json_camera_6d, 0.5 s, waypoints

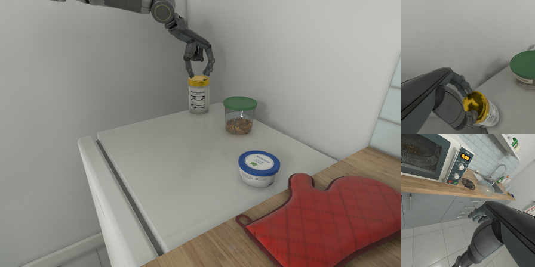R -74 348 -338, 0 88 47, 98 10 -19, 114, tips 18 -13 147, 25 124 148, 5 125 149, -15 125 145, -33 123 122. L -6 -226 931, 1 88 47, -86 25 -44, 44, tips 18 -26 147, 28 -87 149, 8 -88 148, -12 -48 78, -25 -47 70. Camera 391, -1 -88 -47
{"right": {"position": [-0.074, 0.348, -0.338], "rotation": [0.216, -0.460, 0.861, 0.976, 0.097, -0.193], "gripper": 0.114, "thumb": [0.018, -0.013, 0.147], "index": [0.025, 0.124, 0.148], "middle": [0.005, 0.125, 0.149], "ring": [-0.015, 0.125, 0.145], "little": [-0.033, 0.123, 0.122]}, "left": {"position": [-0.006, -0.226, 0.931], "rotation": [0.507, 0.401, -0.763, -0.862, 0.251, -0.441], "gripper": 0.044, "thumb": [0.018, -0.026, 0.147], "index": [0.028, -0.087, 0.149], "middle": [0.008, -0.088, 0.148], "ring": [-0.012, -0.048, 0.078], "little": [-0.025, -0.047, 0.070]}}

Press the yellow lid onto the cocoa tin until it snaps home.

{"right": {"position": [-0.075, 0.349, -0.338], "rotation": [0.215, -0.461, 0.861, 0.977, 0.097, -0.193], "gripper": 0.114, "thumb": [0.018, -0.013, 0.147], "index": [0.025, 0.124, 0.148], "middle": [0.005, 0.125, 0.149], "ring": [-0.015, 0.125, 0.145], "little": [-0.033, 0.123, 0.122]}, "left": {"position": [-0.005, -0.212, 0.938], "rotation": [0.507, 0.401, -0.763, -0.862, 0.251, -0.441], "gripper": 0.046, "thumb": [0.018, -0.024, 0.148], "index": [0.028, -0.088, 0.149], "middle": [0.007, -0.088, 0.149], "ring": [-0.011, -0.048, 0.078], "little": [-0.025, -0.047, 0.071]}}
